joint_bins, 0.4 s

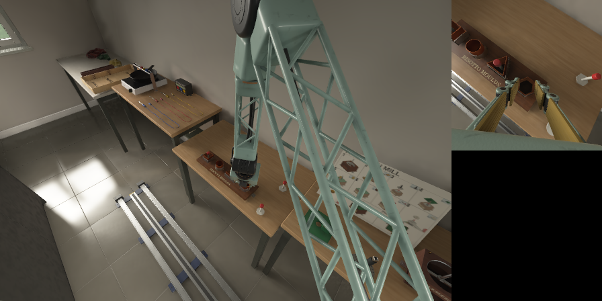R joints -29 52 130 -152 26 2, 660 273 68, 40 -1 -91, -1 -100 0, 45. Torso joints 159. Base. Head 14 45. Camera 59 230 889, 69 18 -70, 25 -97 0

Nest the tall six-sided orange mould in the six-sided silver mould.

128 128 128 128 128 128 88 128 128 128 128 128 128
